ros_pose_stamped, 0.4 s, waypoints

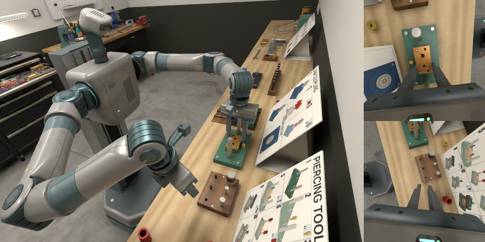R 642 -340 128, 15 31 -94, 90 -44 0, 23. L 692 17 47, 0 0 -100, -100 2 0, 50. Base. Camera 815 -636 629, -41 70 -59, 89 44 -10
right_pose: {position: {x: 0.6424, y: -0.3396, z: 0.1281}, orientation: {x: -0.835, y: -0.523, z: -0.146, w: 0.093}}
right_gripper: {position: 0.0234}
left_pose: {position: {x: 0.6915, y: 0.0166, z: 0.0471}, orientation: {x: 0.701, y: -0.713, z: -0.002, w: 0.001}}
left_gripper: {position: 0.0499}
base: {forward: 0.0000, left: 0.0000, turn_left: 0.000}

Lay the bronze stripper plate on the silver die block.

right_pose: {position: {x: 0.6424, y: -0.3397, z: 0.1281}, orientation: {x: -0.835, y: -0.523, z: -0.146, w: 0.093}}
left_pose: {position: {x: 0.6907, y: 0.0160, z: 0.0460}, orientation: {x: 0.701, y: -0.713, z: -0.003, w: 0.000}}
left_gripper: {position: 0.0649}
base: {forward: 0.0000, left: 0.0001, turn_left: 0.000}
